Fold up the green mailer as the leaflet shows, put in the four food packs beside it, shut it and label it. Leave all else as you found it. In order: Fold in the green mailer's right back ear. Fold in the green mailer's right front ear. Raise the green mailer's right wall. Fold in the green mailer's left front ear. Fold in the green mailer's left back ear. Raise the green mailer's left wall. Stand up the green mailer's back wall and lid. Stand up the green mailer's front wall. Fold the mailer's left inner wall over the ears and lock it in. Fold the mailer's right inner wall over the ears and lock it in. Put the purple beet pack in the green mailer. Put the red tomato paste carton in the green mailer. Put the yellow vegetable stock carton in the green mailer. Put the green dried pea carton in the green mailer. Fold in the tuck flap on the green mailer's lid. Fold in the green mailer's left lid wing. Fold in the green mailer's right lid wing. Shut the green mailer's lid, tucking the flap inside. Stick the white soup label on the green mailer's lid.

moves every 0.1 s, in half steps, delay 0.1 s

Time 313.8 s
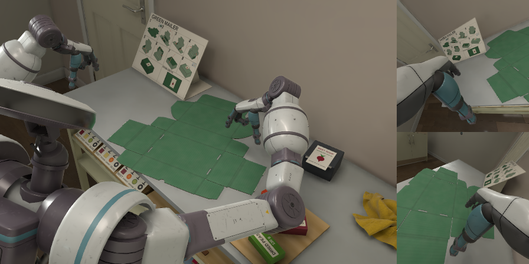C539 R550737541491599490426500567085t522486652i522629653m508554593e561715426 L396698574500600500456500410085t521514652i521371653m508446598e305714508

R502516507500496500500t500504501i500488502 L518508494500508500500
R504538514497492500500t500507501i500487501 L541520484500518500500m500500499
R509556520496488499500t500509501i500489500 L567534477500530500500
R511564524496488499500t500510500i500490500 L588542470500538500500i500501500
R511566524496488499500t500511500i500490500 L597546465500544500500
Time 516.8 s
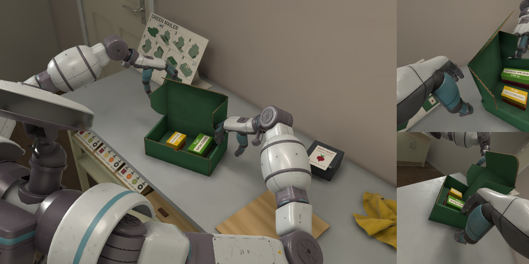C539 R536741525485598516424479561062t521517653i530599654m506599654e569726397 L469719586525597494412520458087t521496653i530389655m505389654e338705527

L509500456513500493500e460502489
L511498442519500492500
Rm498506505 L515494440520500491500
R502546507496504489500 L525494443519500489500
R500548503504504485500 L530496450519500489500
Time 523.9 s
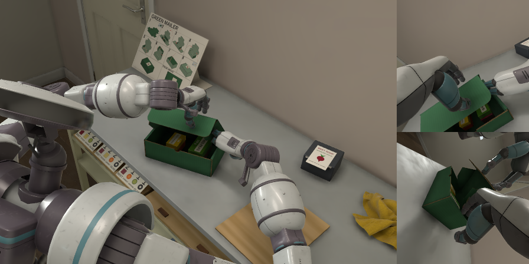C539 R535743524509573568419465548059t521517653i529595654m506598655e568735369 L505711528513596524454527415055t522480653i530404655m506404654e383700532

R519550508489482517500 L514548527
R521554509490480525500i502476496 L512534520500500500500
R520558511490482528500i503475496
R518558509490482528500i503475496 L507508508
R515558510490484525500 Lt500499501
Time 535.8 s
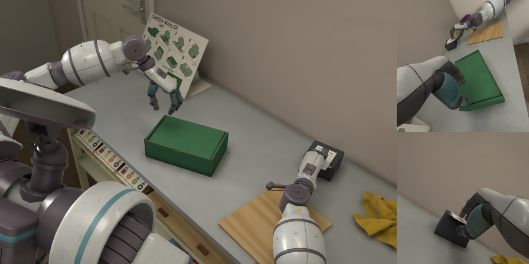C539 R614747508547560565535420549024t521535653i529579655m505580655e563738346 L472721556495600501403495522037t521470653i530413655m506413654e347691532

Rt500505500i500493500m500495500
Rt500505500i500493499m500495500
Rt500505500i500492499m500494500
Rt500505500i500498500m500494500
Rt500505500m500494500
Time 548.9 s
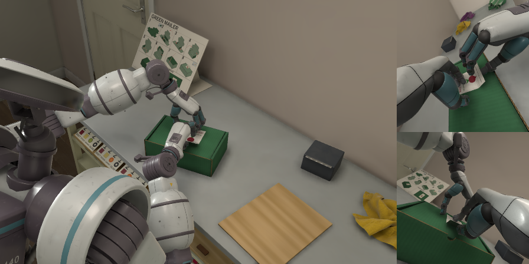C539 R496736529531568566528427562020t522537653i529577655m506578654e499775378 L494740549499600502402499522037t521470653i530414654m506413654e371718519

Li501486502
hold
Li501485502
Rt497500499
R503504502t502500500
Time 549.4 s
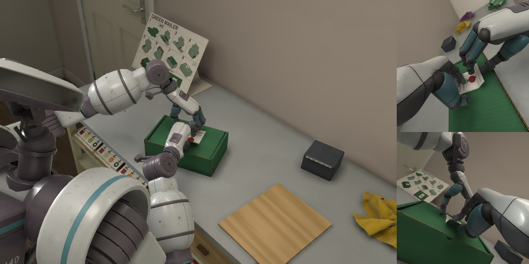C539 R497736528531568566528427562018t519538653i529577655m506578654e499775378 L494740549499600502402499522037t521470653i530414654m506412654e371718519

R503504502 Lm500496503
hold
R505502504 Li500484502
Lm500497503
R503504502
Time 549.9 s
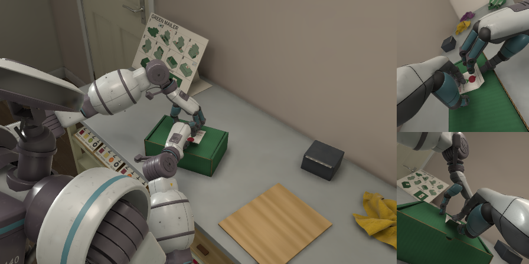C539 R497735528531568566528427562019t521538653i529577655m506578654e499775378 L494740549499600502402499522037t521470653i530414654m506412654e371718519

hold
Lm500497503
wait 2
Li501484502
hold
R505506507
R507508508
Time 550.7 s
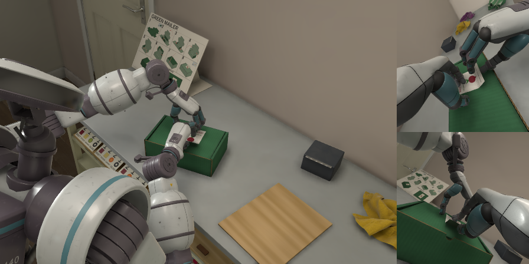C539 R497735528531568566528427562019t521538653i529577655m506578654e499775378 L494740549499600502402499522037t521470653i530413655m505413655e371718519

R507508508
hold
Lm501497502
hold
R504504501
R502500488 Li500485501
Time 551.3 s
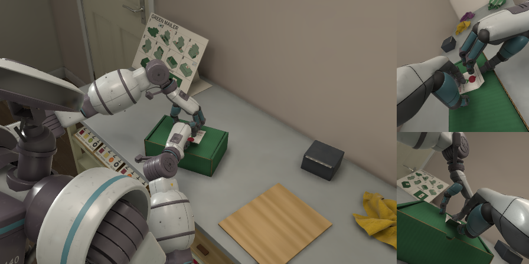C539 R497736528531568566528427562019t521538653i529577655m506578654e499775378 L494740549499600502402499522037t521470653i530413655m506413655e371718519

R500492474e507500478
R502478466e516498477 Li500486501m500498502
R511466468500498500500e528492484 L501536498
R536458475500496500500e550484489 L504514498
R565456483e570474492 L507492495m501498502
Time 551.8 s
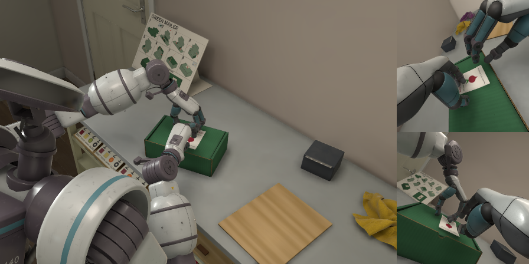C539 R498730520530568567528427562019t521538653i529577655m506578654e502774374 L494740548499600502402498522039t521470653i530410655m505413655e371718519

R586464489499498502500 L503476480499502507500i500494501
R596476489 L495470468i500505500
R596482489 L488492467i500512499m500501499
R589484491e565462470 L487522474i500511498m499502498
R573488495e554468474 L493542487i500507499
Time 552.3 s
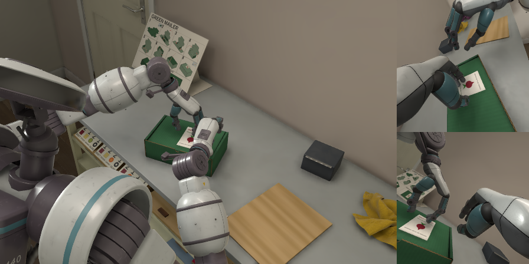C539 R522722517529568567527427563019t521538653i529577655m506578654e522766370 L493737542495600502403495523040t521471653i530409655m506412656e372717519

R554494497e536478480 L500544497
R527500498e516490490 L500528500
Re504498495 L496520502
L496498502
L495478496i500499501m501498501
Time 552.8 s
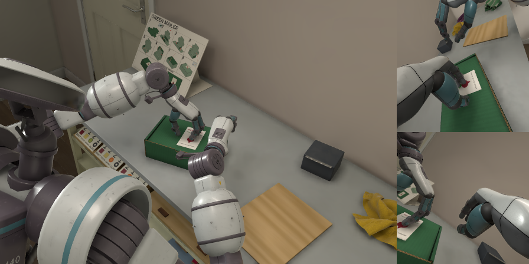C539 R531720516529568567527427563019t521538653i529577655m506578654e530760366 L493740541497600501403496523037t521471653i530414654m505414654e370719518

L489468476
L481474459
R500500497 L482502462
L489526476m499500500e481510495
L496542489
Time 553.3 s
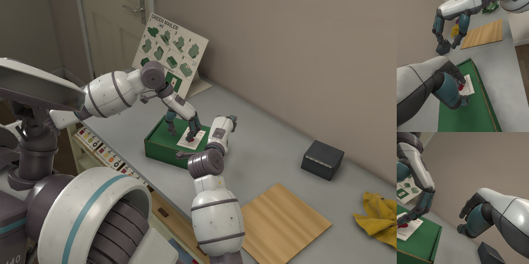C539 R531720516529568567527427563019t521538653i529577655m506578654e530760366 L489737534495600502403495523037t521470653i530413655m506413655e367719518

L498542499
L500528500
Li500499500
hold
Lm501498501
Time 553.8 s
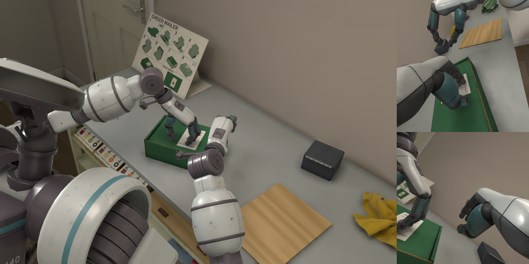C539 R531720516529568567527427563019t521538653i529577655m506578654e530761366 L490741533497600502403497523036t521470653i530415654m505414654e365721517

Li500497500
Li500497501
hold
Lm500497502
R499502502 Li500496501
hold
Lm500496502
Li500496502
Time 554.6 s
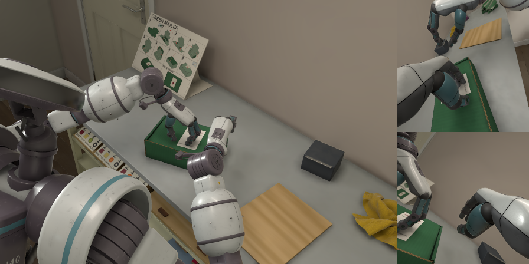C539 R531720516529568567527427563019t521538653i529577655m506578654e530761366 L490741533497600502403497523036t521470653i530414654m506414654e364721517

hold
Ri500501500 Lt500501501i500495502m500495503
R503498502t500496500i500504500m500504500 L499510502t500505500i501490501m500491502
R503496502t500493500i500507500m500507500 L499490502t500508500i501485500m500486501
R502492501t501490500i500510500m500510500 L493460505t501510500i501481500m501482501
R500492500t501489500i500511500m500511500 L483430509t501511500i500489499m500485499
R498490499t500489500i500511500m500511500 L459426519t500511500i499494499m500493499
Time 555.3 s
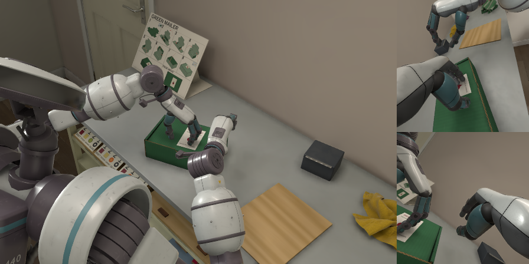C539 R531719517529569567527427563032t521532653i530584655m506585654e531761367 L489737534496600501403495523058t521478653i530399655m506400656e365719518

R498492499t500489500i500511500m500511500 L434444529t500511500i499495500m500495499
R499494502t500489500i500511500m500510500 L419458538t500511500i500493500m500494500
R499498502t500489500i500511500m500510500 L416462541t500511500i500491500m500492500
Rt500489500i500510500m500511500 L419462538t500511500i500490500m500490500
Rt500488500i500510500m500511500 L420464536t500511500i500490500m500490500
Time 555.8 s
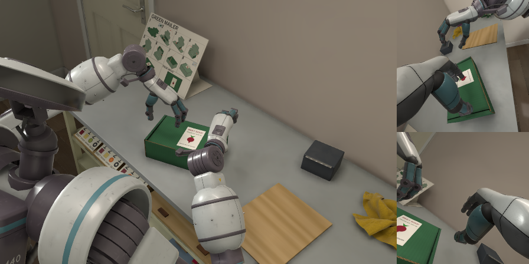C539 R531717517529568567527427563067t521515653i530603655m506602654e531760368 L472722541496600502403495523088t521495653i530387655m506387655e353712520

Rt500488500i500510500m500511500 L429468531t500511500i500494501m500489500
Rt500489500i500511500m500511500 L444476525t500511499i500494500m500490500
Rt500489500i500511500m500511500 L468486515i500493499m500493500
Rt500490500i500510500m500510500 L489496507
Rt500490499i500506500m500510500 Li500497499
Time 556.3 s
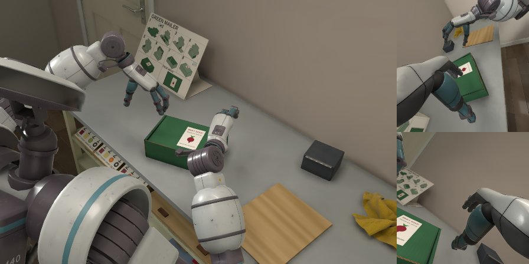C539 R531717517529568567527427563104t521496653i530621655m505620655e531760368 L455714548496600502403495523119t521513652i530373655m506371655e341708520

Ri500505499
Ri500503499 L500500500
hold
hold
R498500499
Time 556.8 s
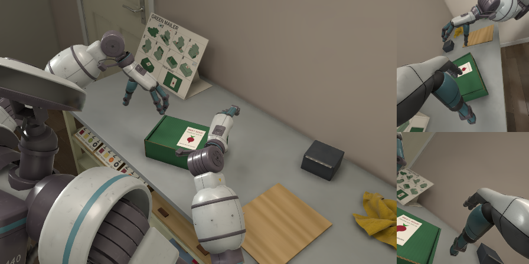C539 R531717517529568567527427563119t521486652i530629654m505630655e531760368 L455714548495600502403495523119t521514652i530370654m506370655e341708520

hold
hold
hold
hold
hold
hold
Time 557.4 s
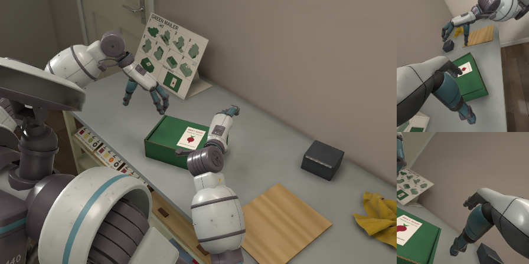C539 R531717516529568567527427563119t521486652i530629654m505630655e531760368 L455714548495600502403495523119t521514652i530370654m506370655e341708520

hold
hold
hold
hold
hold
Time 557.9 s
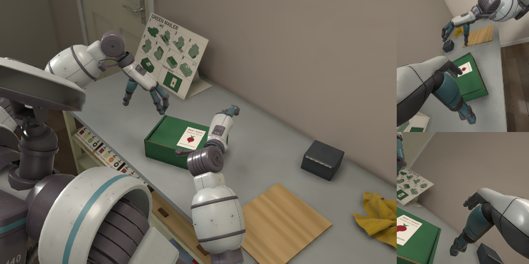C539 R531717516529568567527427563119t521486652i530629654m505630655e531760368 L455714548495600502403495523119t521514652i530370654m506370655e341708520

done
